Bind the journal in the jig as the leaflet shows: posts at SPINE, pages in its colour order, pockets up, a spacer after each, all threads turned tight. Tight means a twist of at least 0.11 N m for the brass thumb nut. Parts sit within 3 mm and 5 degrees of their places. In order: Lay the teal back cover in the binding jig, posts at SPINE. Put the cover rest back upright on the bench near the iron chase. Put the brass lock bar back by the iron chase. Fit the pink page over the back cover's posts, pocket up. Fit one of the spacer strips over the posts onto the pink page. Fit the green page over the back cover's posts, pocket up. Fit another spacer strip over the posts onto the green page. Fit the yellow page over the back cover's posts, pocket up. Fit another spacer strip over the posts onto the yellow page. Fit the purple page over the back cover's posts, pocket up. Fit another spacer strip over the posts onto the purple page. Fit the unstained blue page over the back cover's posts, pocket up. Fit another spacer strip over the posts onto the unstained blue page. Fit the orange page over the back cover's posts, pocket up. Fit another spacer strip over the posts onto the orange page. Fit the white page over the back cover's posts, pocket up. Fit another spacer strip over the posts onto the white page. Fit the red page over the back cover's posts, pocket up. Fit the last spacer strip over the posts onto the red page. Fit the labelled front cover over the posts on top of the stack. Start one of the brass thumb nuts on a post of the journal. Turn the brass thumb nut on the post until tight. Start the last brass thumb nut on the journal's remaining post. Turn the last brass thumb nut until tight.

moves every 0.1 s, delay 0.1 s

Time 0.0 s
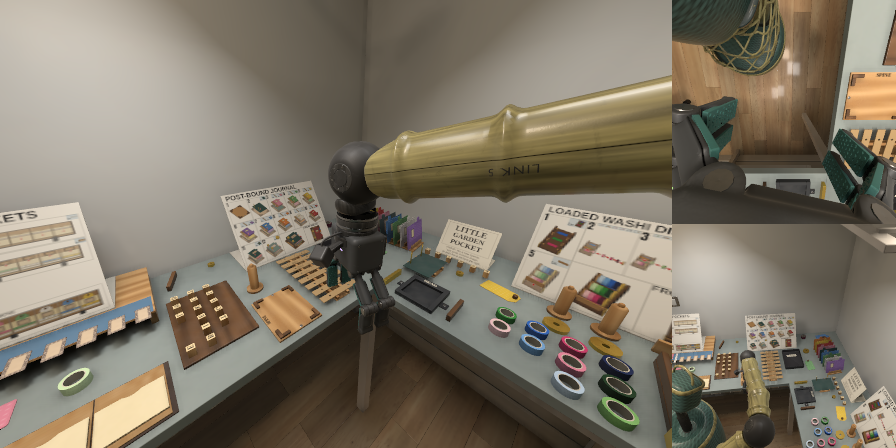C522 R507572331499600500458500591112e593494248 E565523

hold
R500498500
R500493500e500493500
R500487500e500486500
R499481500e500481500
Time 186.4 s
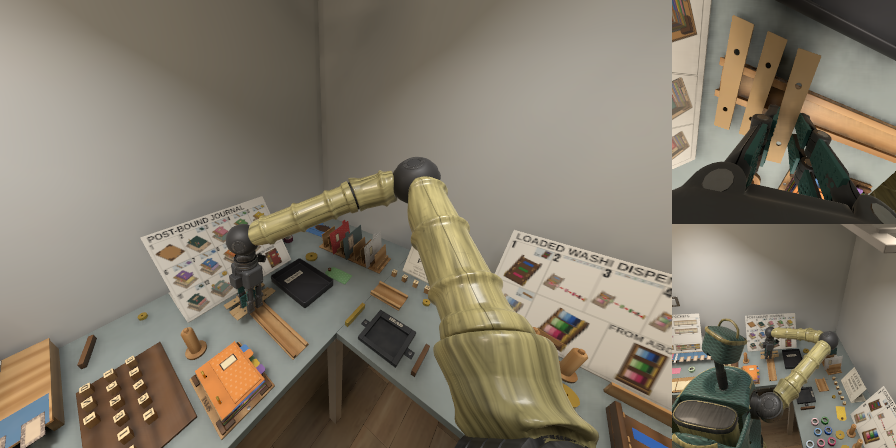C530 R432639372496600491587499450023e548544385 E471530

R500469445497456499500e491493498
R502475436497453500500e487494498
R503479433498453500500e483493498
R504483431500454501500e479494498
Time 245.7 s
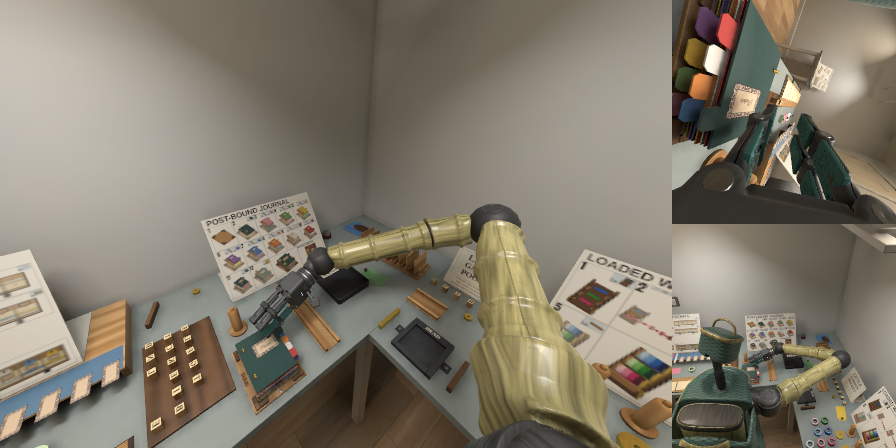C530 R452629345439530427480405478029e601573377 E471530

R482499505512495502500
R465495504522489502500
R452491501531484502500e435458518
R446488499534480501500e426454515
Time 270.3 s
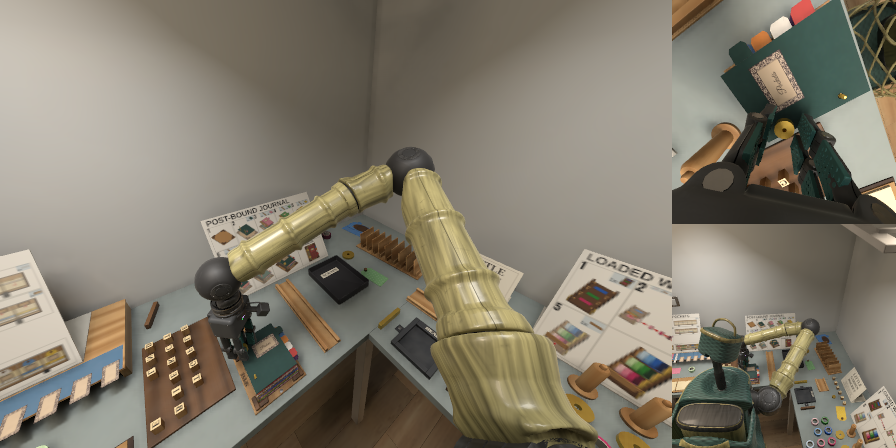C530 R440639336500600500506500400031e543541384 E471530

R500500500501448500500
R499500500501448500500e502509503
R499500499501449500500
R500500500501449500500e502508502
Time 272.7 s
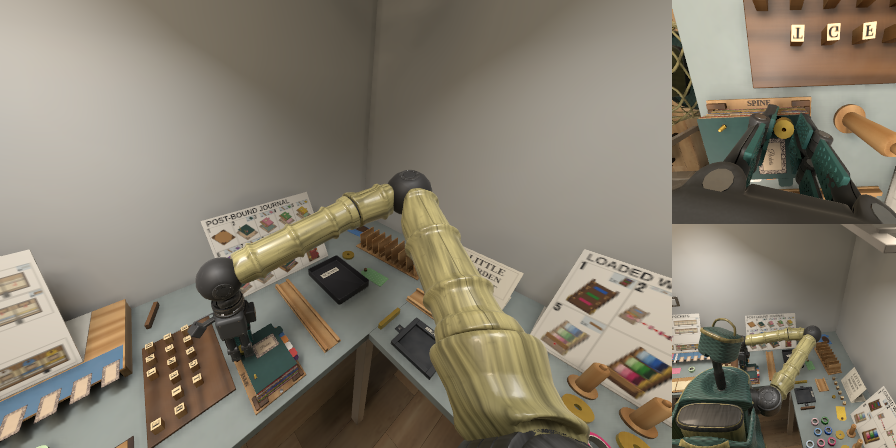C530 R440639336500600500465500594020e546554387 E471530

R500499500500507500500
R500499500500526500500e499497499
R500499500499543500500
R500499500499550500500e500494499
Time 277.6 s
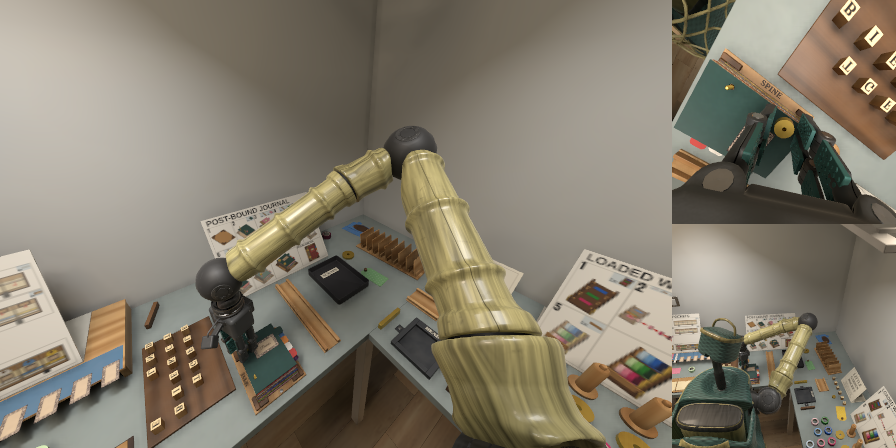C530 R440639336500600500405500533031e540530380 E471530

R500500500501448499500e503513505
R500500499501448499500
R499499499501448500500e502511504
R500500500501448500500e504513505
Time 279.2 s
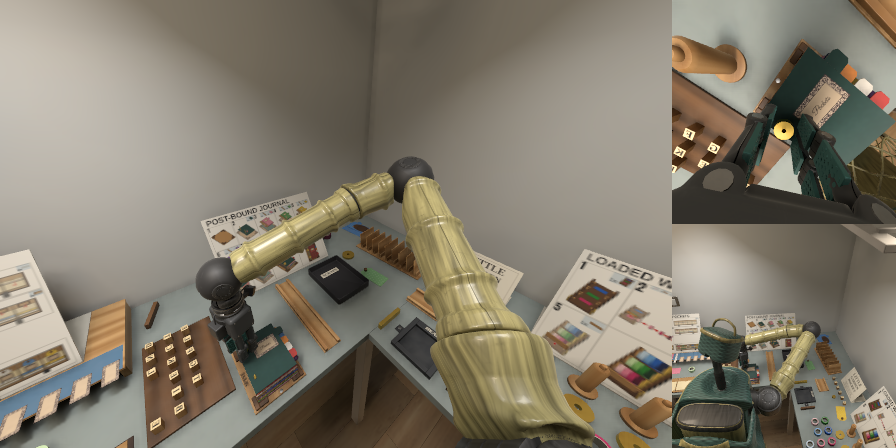C530 R439639336500600500593500464031e544546385 E471530

R500500500500448500500e502509502
R500500500500449500500e502508502
R500500500501449500500e502508502
R500500500501448500500
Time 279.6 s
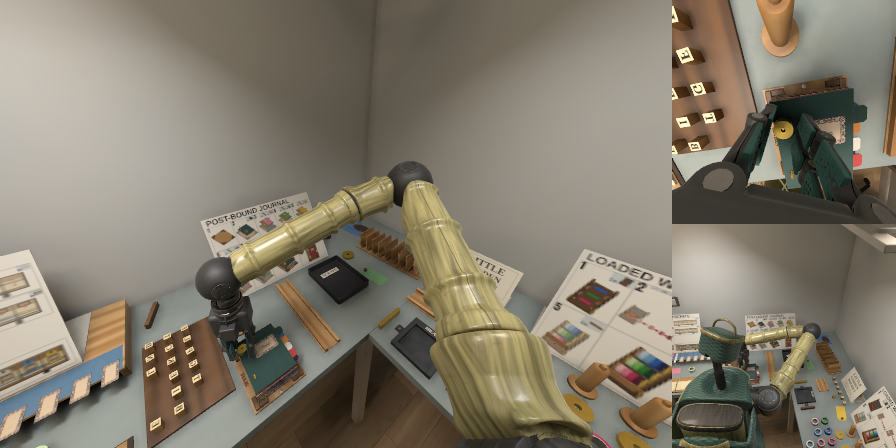C530 R440639336500600500592500540031e545550386 E471530

R500500500501448500500e500506501
R499500500501448500500e501508502
R499500500501448500500e501508502
R500500499501448500500e500506501
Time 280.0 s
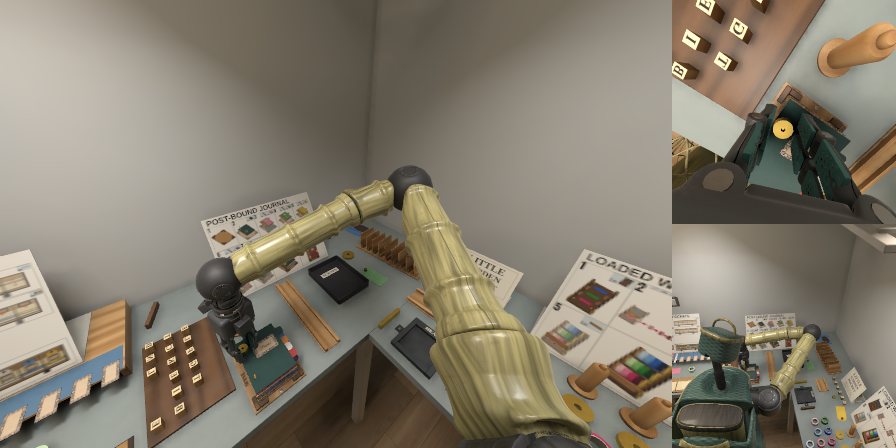C530 R439639336500600500537500593031e545552387 E471530

R500500499501448500500e501505501
R500500500501454500500e501505501
R500500500500472500500
R500500499500491500500
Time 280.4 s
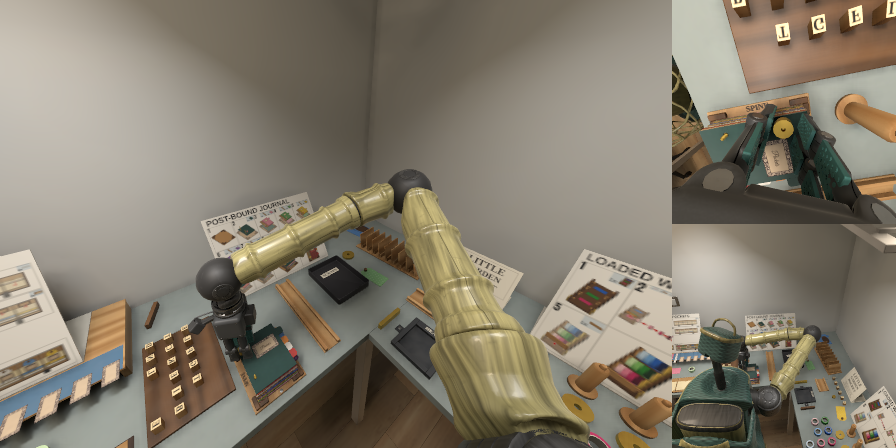C530 R440639336499600500468500595031e546554387 E471530

hold
hold
R500499500500500500485
hold
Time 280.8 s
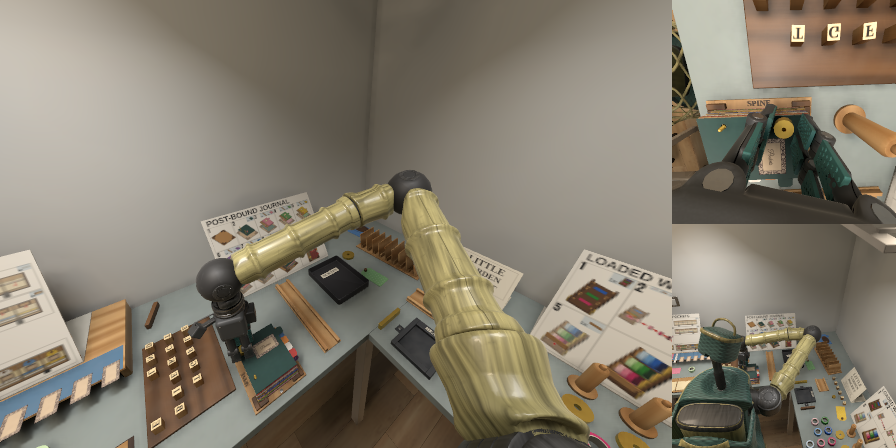C530 R440639336499600500465500594031e546554387 E471530

hold
hold
R500500500500505500500
R500500500500524500493e498499499
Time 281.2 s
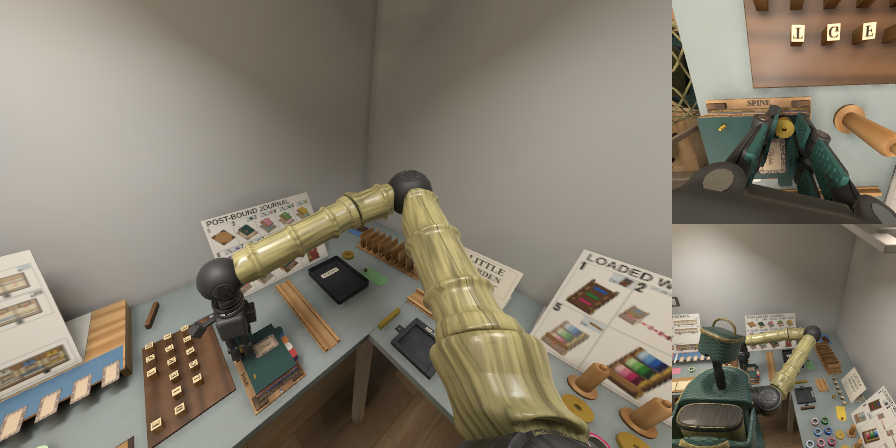C530 R440639336499600500466500594022e546554387 E471530

R500500500499542500504
R500500500499550500500e497495498
R500500500499551500500e499496499
R500500500499552500500e499495499
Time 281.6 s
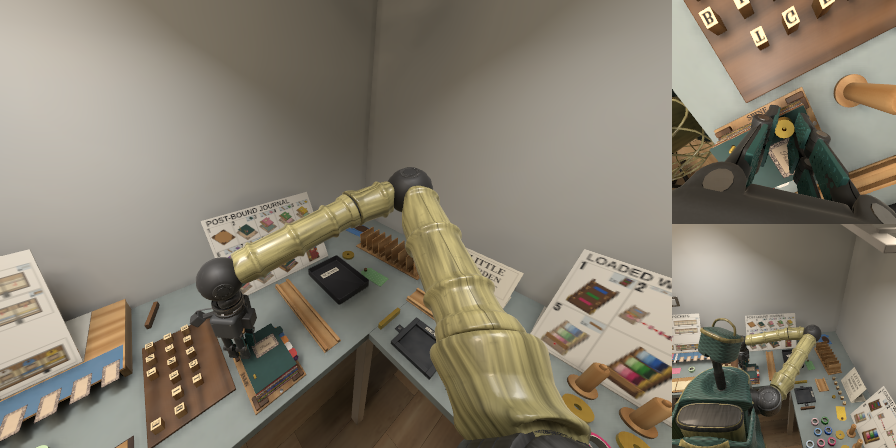C530 R440639336500600500527500596022e545552387 E471530

R500500500499552500500e500494499
R500500500499552500500e500495499
R500500500499552500500
R500500501499552500500e499493498
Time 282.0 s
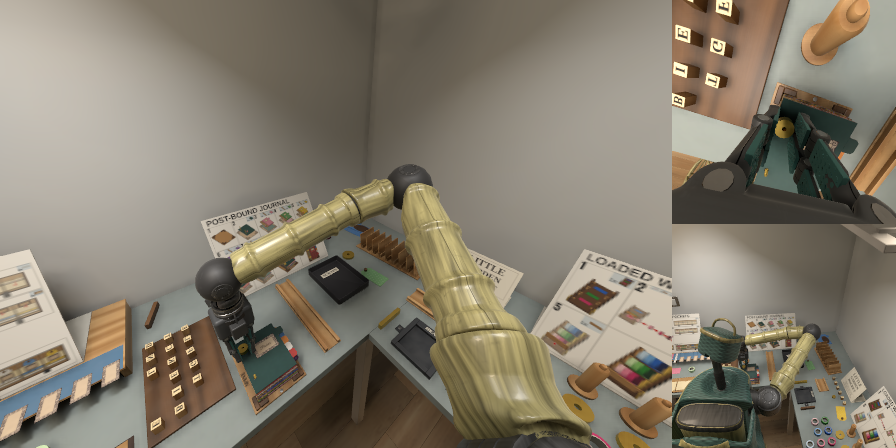C530 R440639336500600500586500550022e544549386 E471530

R500500501499552500500e500495499
R500500501499552500500e501494499
R500500501500551500500e499492498
R501500500500552500500e499492498
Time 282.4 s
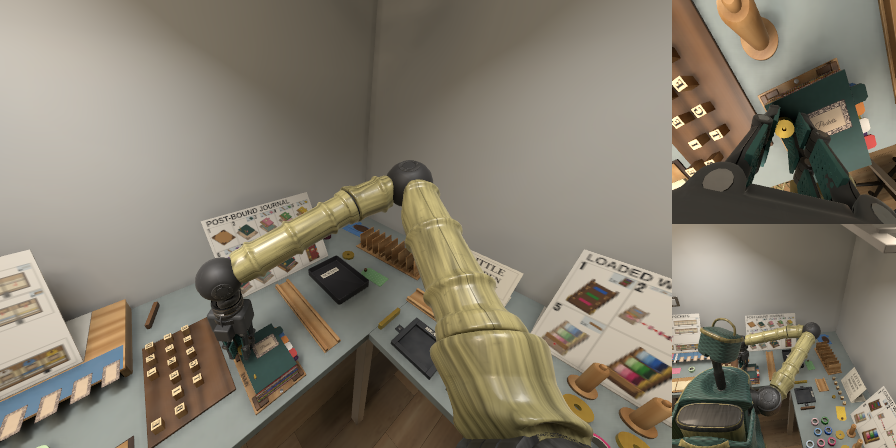C530 R439639336500600499597500475022e544547385 E471530

R501500500500552500500e499492498
R501500501499552500500
R501500501499552500500e499492497
R500500500499552500500e498493498
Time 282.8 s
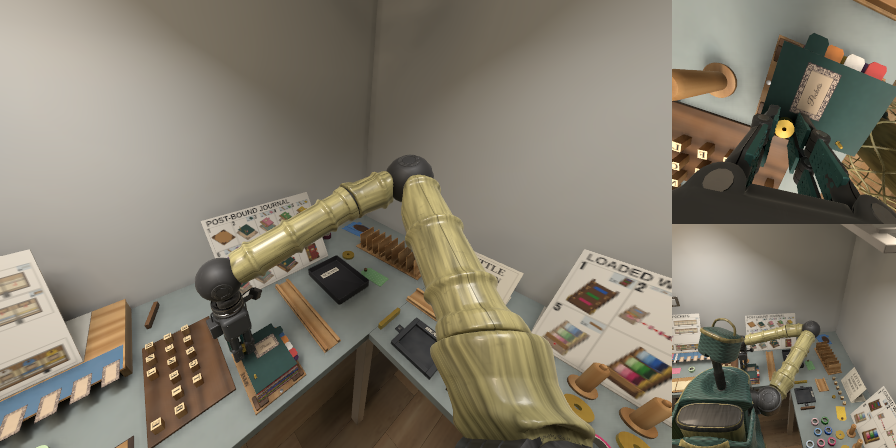C530 R439639336499600500552500415022e544543385 E471530

R500500500499552500500e497491497
R501500500499552500500e497490496
R501500500499551499500e498492497
R501500500499551500500e497492497
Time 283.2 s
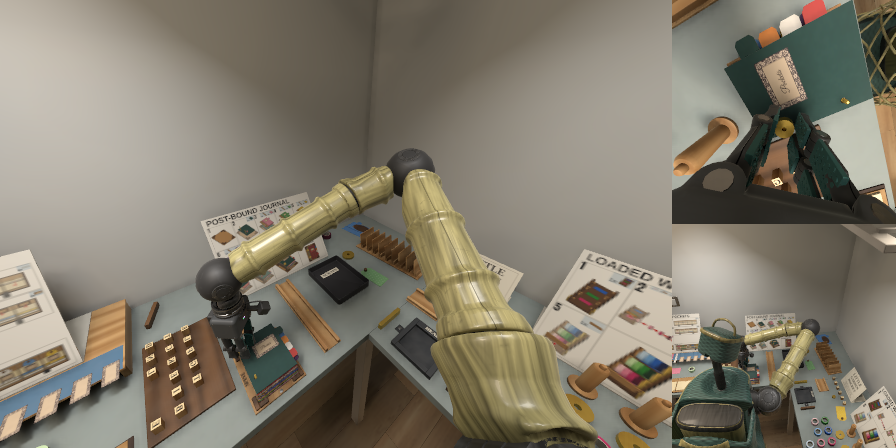C530 R439639336499600500477500403022e542539383 E471530

R500500500499552500500e498491497
R500500500499552500500
R500500500498552500500e498490496
R500500499499552500500e497492497
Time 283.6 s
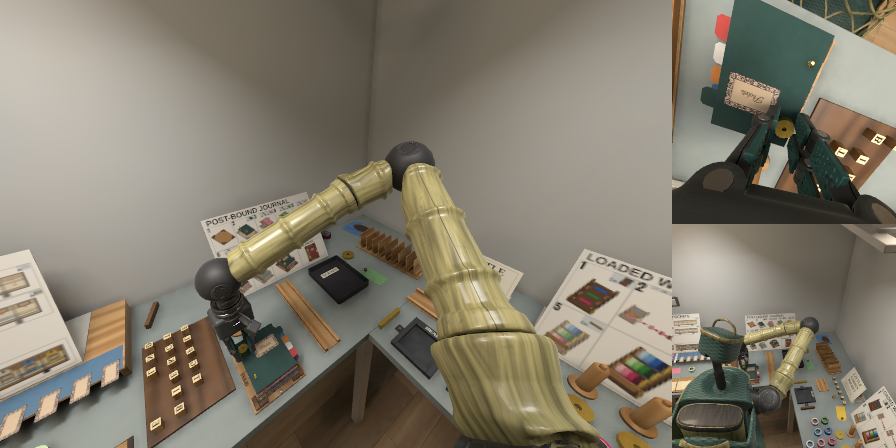C530 R439639336500600500415500447022e541534381 E471530

R500500499499551500500
R499500499499552501500e497489495
R499500499499552501500e498491496
R500500500499551500500e497489495
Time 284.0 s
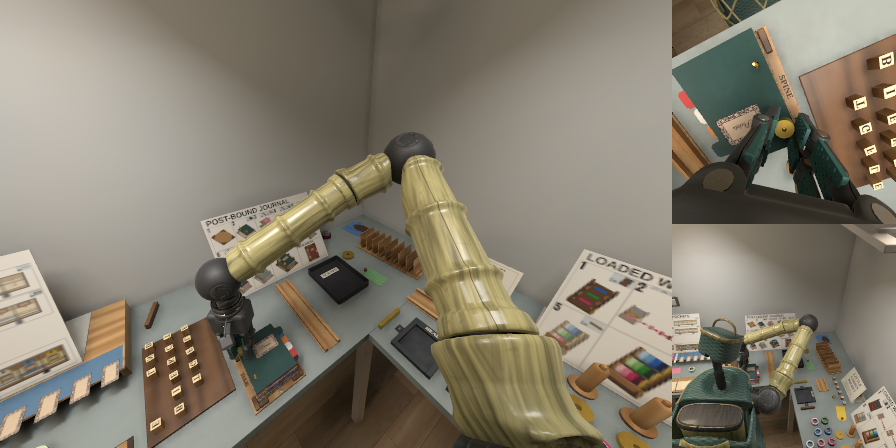C530 R439639336500600500402500521022e539530380 E471530

R500500500499552500500e496487494
R499500500500544500500
R500500500500524500500e498494497
R500500500500507500500
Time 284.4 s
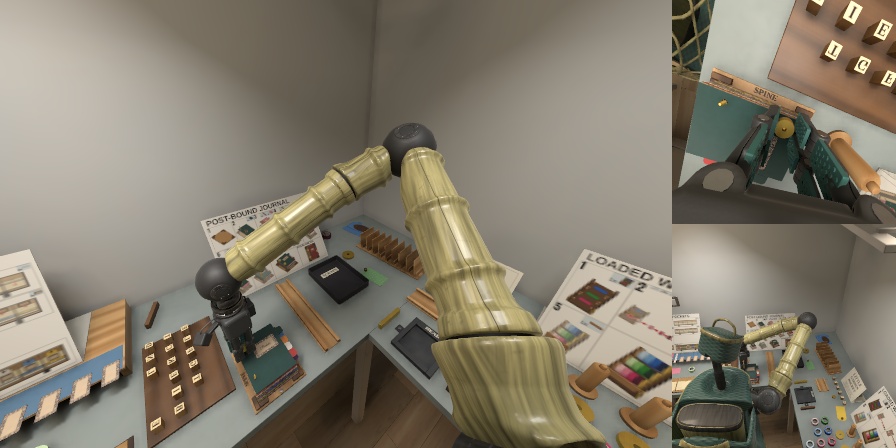C530 R439639336500600500437500578022e538525377 E471530

hold
hold
R500500500500500500510
R500500500500500500509
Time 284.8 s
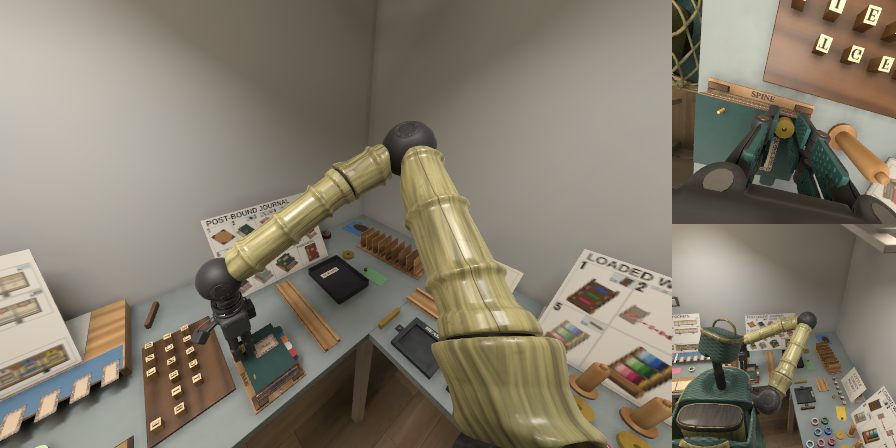C530 R440639336500600500439500579022e538525377 E471530

hold
hold
R500500500500491500500
R500500500501472500500e502507504
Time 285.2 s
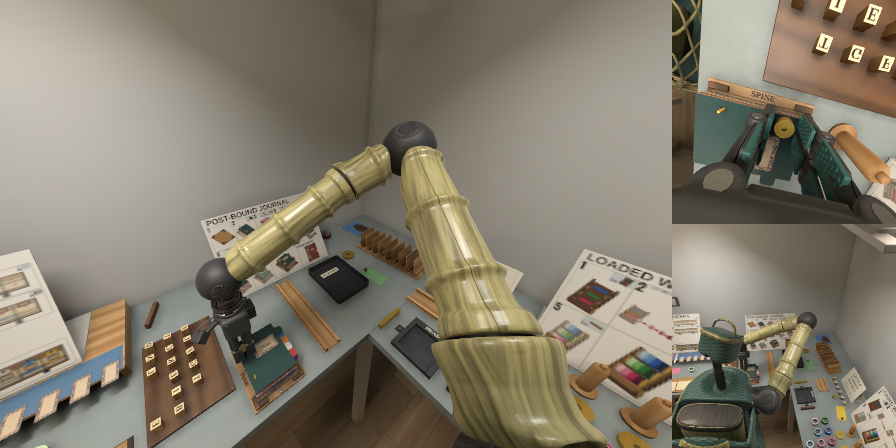C530 R440639336500600500438500578031e539525378 E471530

R500500500501456500500e503512506
R500500499501449500500e504514506
R500500500501448500500e505515506
R500499500501448500500
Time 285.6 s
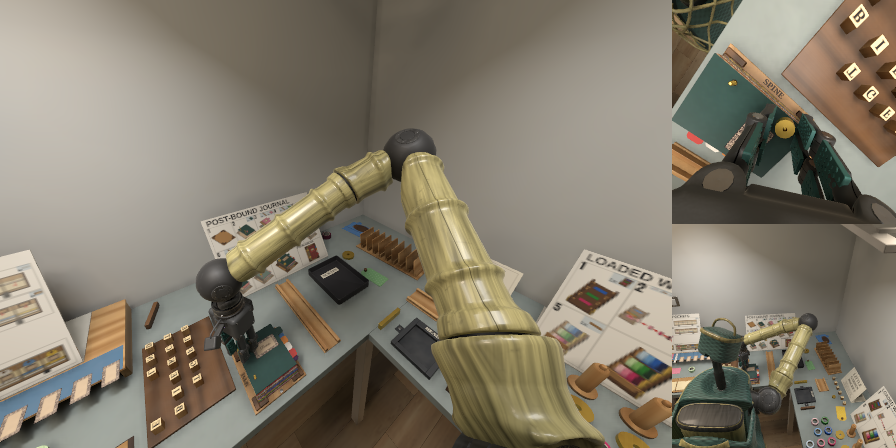C530 R440639336499600500403499525031e540531380 E471530

R500500500501448499500e502511505
R499500499501448499500
R499501500501448500500e502512504
R500500500501448500500e505513505
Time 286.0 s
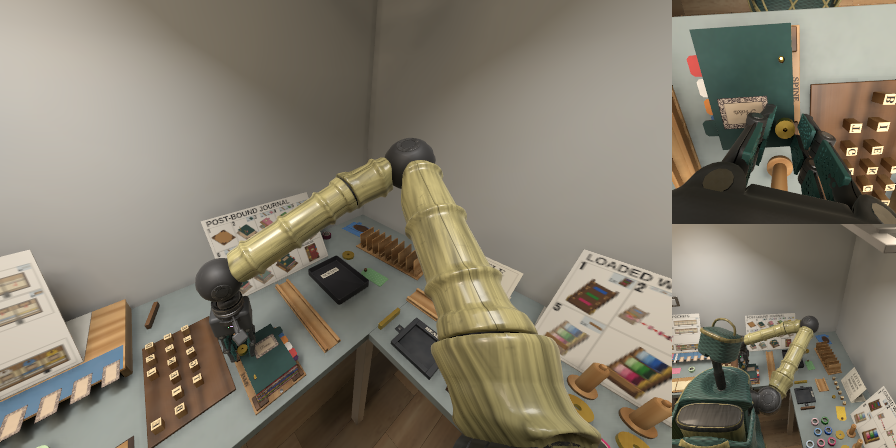C530 R439639336500600500414500450031e541536382 E471530

R500500500501448500500
R500500500501449500500e502509503
R500500499501448499500e502512504
R500500500501448499500
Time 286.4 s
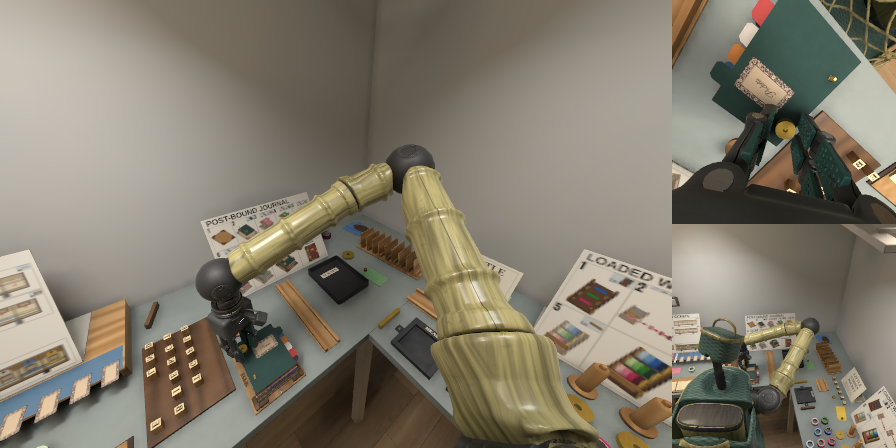C530 R440639336500600500473500404031e543540384 E471530

R500500500501448500500e503509503
R500500499501449500500
R500500500501448500500e502510503
R499500500501448500500e502510503
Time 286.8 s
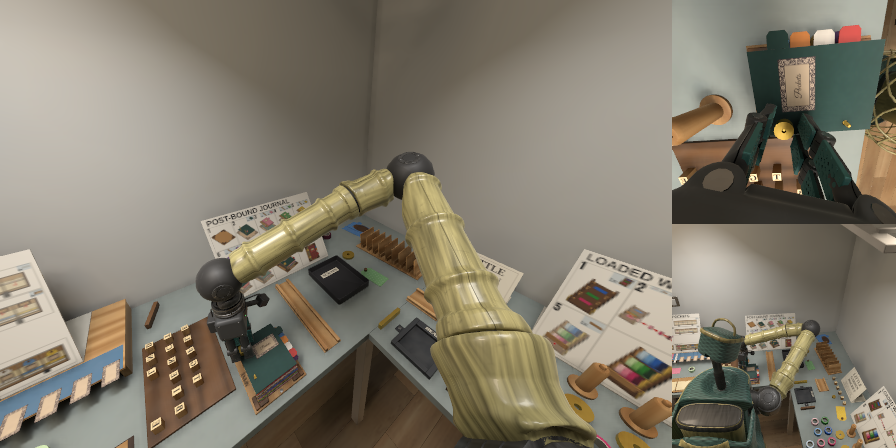C530 R440639336500600500548501413031e543544385 E471530

R500500500500448500500e502509502
R500500500501449499500e500508502
R500499500501448500500
R500500499501448500500e502507502
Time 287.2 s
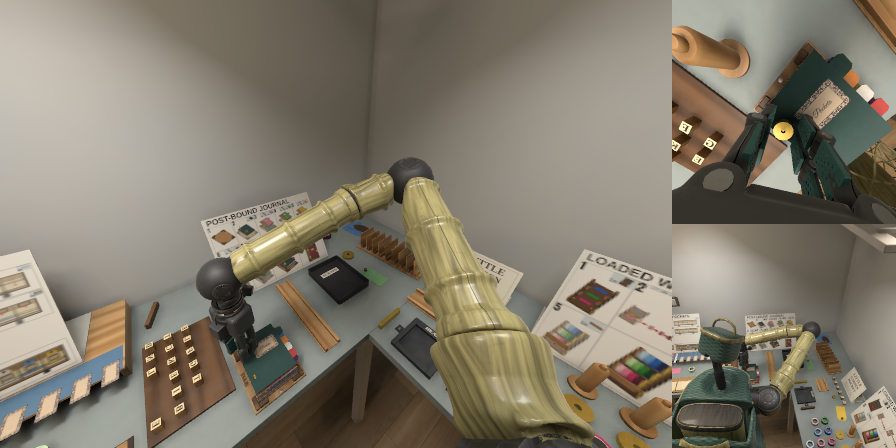C530 R439639336500600500596500472031e544547386 E471530

R500500500501448500500e502509502
R500500500501448500500e502508502
R500500500501449500500e502508502
R500500499501448500500
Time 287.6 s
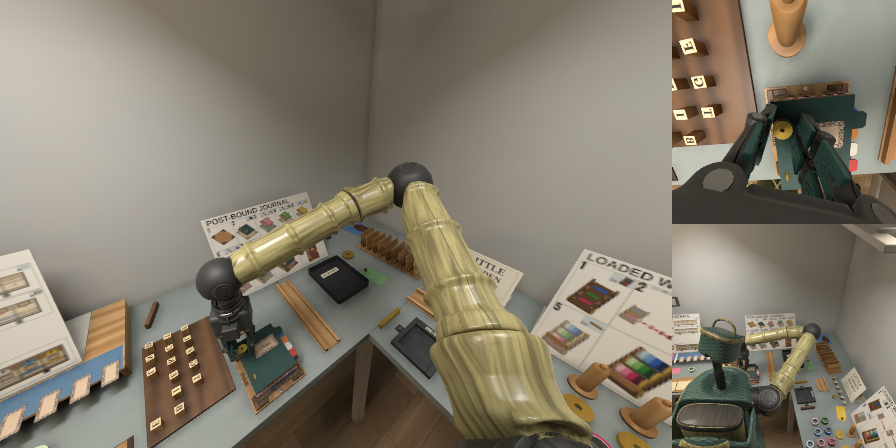C530 R440639336500600500588500547031e545550386 E471530

R499500499501448500500e500506501
R499500500501448499500e500507502
R500500500501448499500e501507502
R500500500501449500500
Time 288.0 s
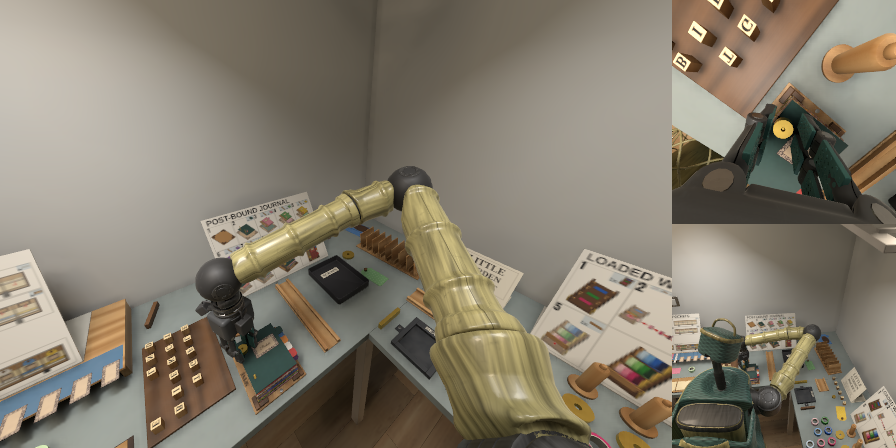C530 R439639336500600500529500596031e545553387 E471530

R500500499501449500500e503506502
R500500500500460500500
R500500500500481500500
hold
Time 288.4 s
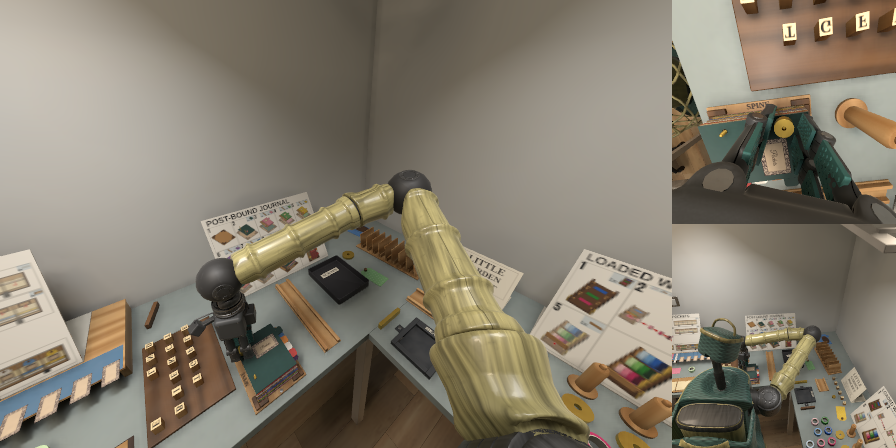C530 R440639336500600500466500594031e546554387 E471530

hold
R499500500500500500500
hold
hold
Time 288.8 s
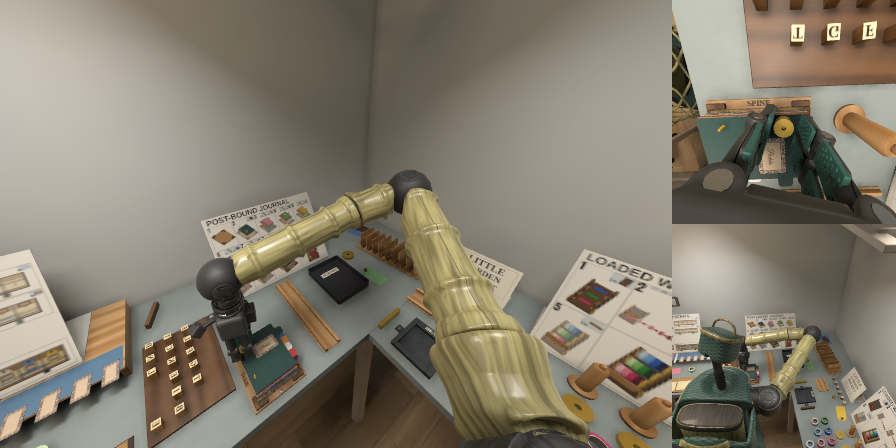C530 R439639336499600500465500594031e546554387 E471530

R500500499500500500485
hold
hold
hold
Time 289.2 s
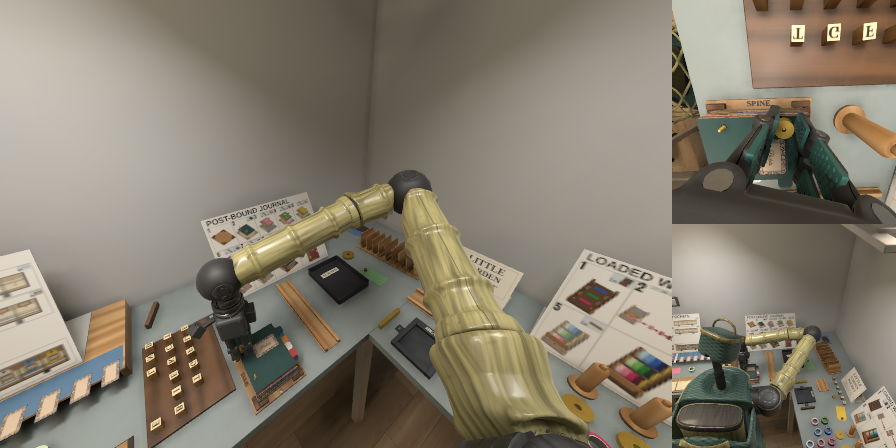C530 R439639336499600500465500594020e546554387 E471530

R500500500500512500500
R500500500500532500500e500498500
R500500500499546500500
R500500500499552500500e499496499
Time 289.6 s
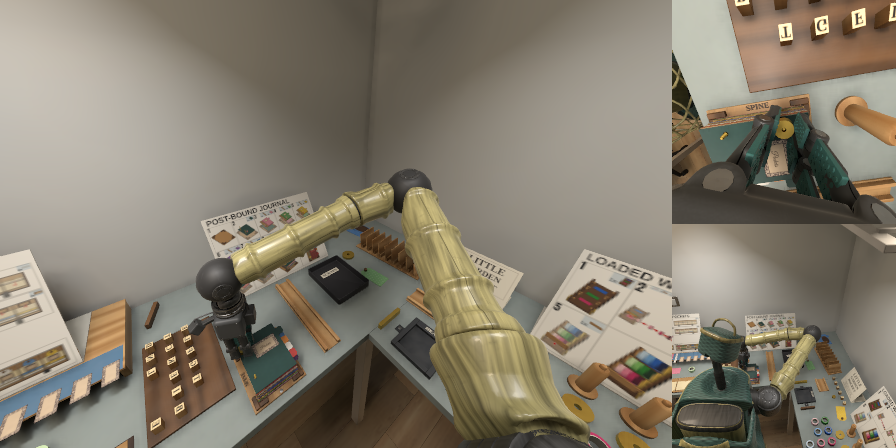C530 R440639336499600500495500600020e545553387 E471530

R500500500499552500500
R500500500499551500500e499495499
R500500500499552500500e499496499
R500500500499552500500
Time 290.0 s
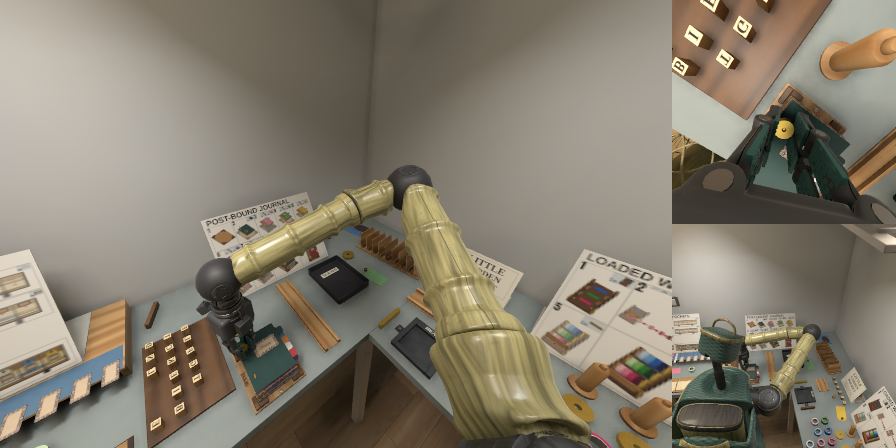C530 R439639336500600500567500574020e545551387 E471530

R500500500499552500500e500494499
R500500500499552500500
R500500500499552501500e501496499
R500500500499551500500
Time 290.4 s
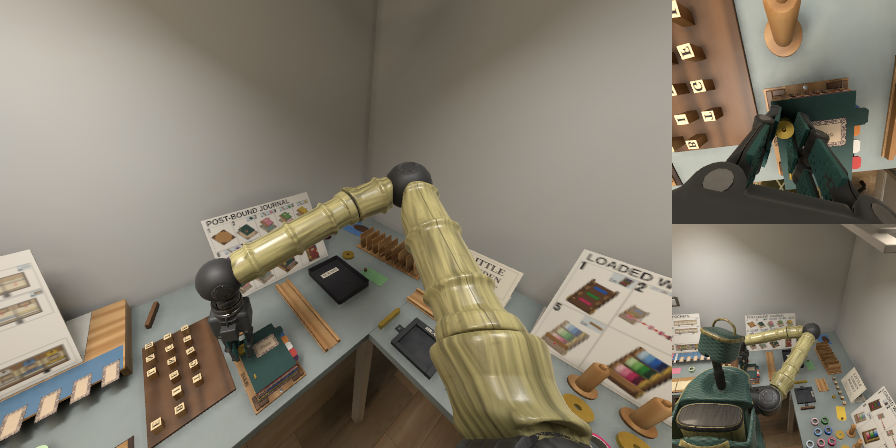C530 R439639336500600500600500506020e544548386 E471530

R500500500499551500500e498494498
R500500500499552500500e499494498
R500500500499552500500e499493498
R500500500499552500500e499492498
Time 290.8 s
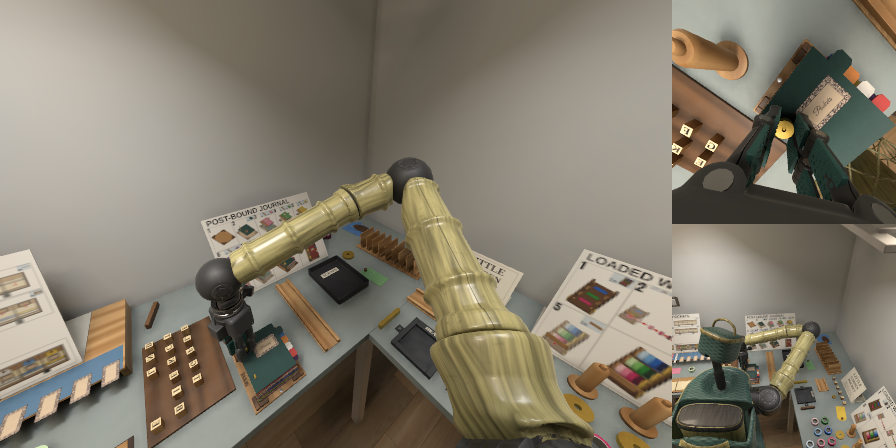C530 R439639336500600500575500434020e544545385 E471530

R500500500500552500500e498492498
R500500500499552500500
R500500500499551500500e498491497
R500500500499552500500e499493498
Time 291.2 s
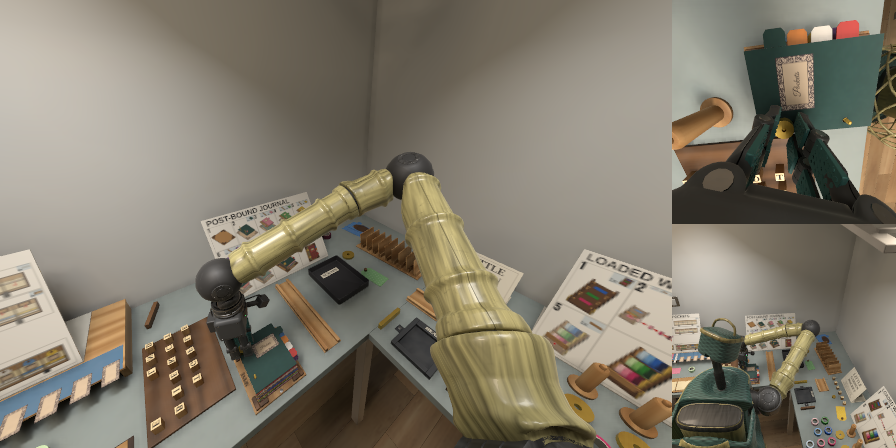C530 R439639336499600500508500400020e543541384 E471530

R500500500499552500500e498492497
R500500499499552500500e498491497
R500500499499552500500
R500500500499551500500e498490497
